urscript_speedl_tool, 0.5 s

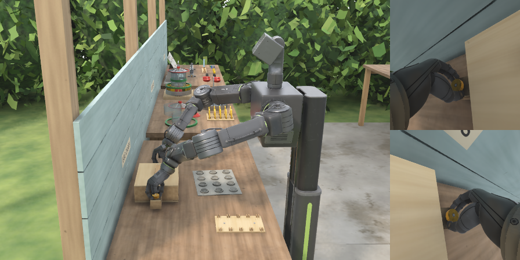R -176 822 1915, 0 100 0, -78 0 63, 27, tips 10 19 104, 20 59 105, 4 59 105, -8 33 53, -18 33 48. L -165 822 1582, 0 100 0, 89 0 46, 28, tips 12 -19 104, 20 -61 105, 5 -58 106, -9 -34 55, -18 -33 50. Base. Camera 882, 0 32 95, 100 0 0

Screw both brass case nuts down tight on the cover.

speedl(in_tool([0.000, -0.001, -0.001, 0.00, 0.00, 0.00]), a=5) # right
rq_move(178) # right
set_thumb([0.000, 0.000, 0.000]) # right
set_index([0.000, 0.000, 0.000]) # right
set_middle([0.000, 0.000, 0.000]) # right
set_ring([0.000, 0.000, 0.000]) # right
set_little([0.000, 0.000, 0.000]) # right
speedl(in_tool([-0.002, 0.002, 0.000, -0.01, -0.01, 1.89]), a=5) # left
rq_move(233) # left
set_thumb([0.004, -0.049, -0.014]) # left
set_index([-0.002, 0.027, -0.006]) # left
set_middle([0.000, 0.016, -0.008]) # left
set_ring([0.000, 0.000, -0.006]) # left
set_little([0.001, 0.000, -0.007]) # left
set_base([0.000, 0.000, 0.000])
